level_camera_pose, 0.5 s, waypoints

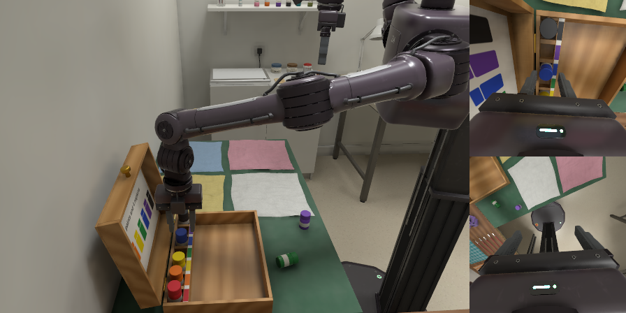R 253 214 956, 0 100 0, 25 0 97, 110. L -134 584 647, 0 100 0, 100 0 5, 43. Base. Camera 681, 0 50 87, 100 -1 0
R563553489500600500525500597110 L466646412500600500600500505043 B500500500

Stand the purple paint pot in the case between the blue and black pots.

L510643425499599514600500505043
